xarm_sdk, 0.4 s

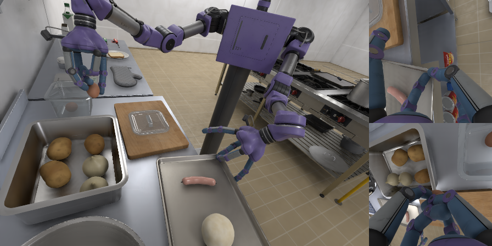R 777 -555 203, 32 13 -94, -89 39 -24, 33, tips 0 -8 175, -14 0 153, -2 45 192, 25 0 113. L 715 -40 20, -3 -61 -79, -94 28 -18, 0, tips 0 4 176, 116 0 177, 0 -15 177, -116 0 177. Camera 1248 -158 510, -81 -8 -58, -23 96 18
right.set_servo_cartesian([777.4, -554.9, 203.3, -165.4, 13.7, -110.1])
right.set_gripper_position(145)
right.move_thumb(0.0, -8.2, 174.7)
right.move_index(-14.0, 0.0, 153.2)
right.move_middle(-1.7, 44.6, 191.6)
right.move_ring(25.4, 0.0, 113.2)
left.set_servo_cartesian([714.9, -40.0, 19.9, -166.9, -35.4, -114.4])
left.set_gripper_position(0)
left.move_thumb(0.0, 4.3, 175.6)
left.move_index(116.0, 0.0, 176.8)
left.move_middle(0.0, -15.3, 177.2)
left.move_ring(-116.0, 0.0, 176.8)

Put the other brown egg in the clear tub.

right.set_servo_cartesian([743.6, -635.6, 204.9, -166.3, 9.6, -105.1])
right.set_gripper_position(80)
right.move_thumb(0.0, -3.8, 171.8)
right.move_index(-16.0, 0.0, 151.7)
right.move_middle(-1.3, 31.6, 189.2)
right.move_ring(26.0, 0.0, 113.2)
left.set_servo_cartesian([736.8, -71.5, 19.9, -166.8, -35.2, -108.8])
left.move_thumb(-1.0, -10.2, 165.4)
left.move_index(115.9, 0.0, 176.9)
left.move_middle(1.0, 8.4, 162.3)
left.move_ring(-115.9, 0.0, 176.9)
